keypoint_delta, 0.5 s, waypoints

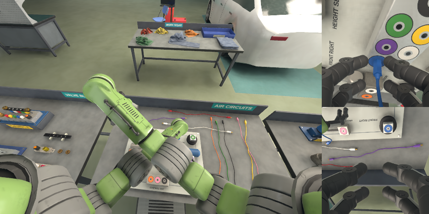R -158 486 355, 13 94 32, -98 8 15, 19, tips 18 -18 147, 18 18 147, -18 17 147, -18 -17 147. L -14 787 289, -45 88 -11, 23 0 -97, 19, tips 18 18 146, 18 -17 147, -18 -21 146, -18 20 146. Base. Camera 891, 0 78 63, 100 0 0

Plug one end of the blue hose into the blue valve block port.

R500502501504499500495499501t500500500i500500500m500500500r500500500 L533471562579526513570526520t500500500i500500500m500502500r500498500 B500501500
